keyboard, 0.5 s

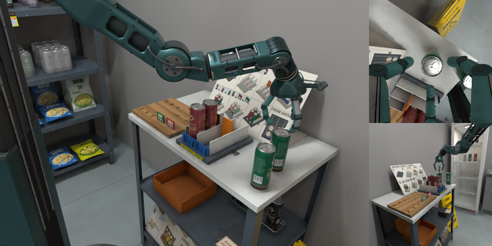R 320 417 784, 12 99 0, -75 9 -65, 73, tips 0 -45 152, 38 22 152, -39 22 152. Base. Camera 600, 1 48 88, 100 -2 0

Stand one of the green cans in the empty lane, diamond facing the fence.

> a4 f23 x8 thumb 0 2 0 index -2 -1 0 middle 3 -2 0
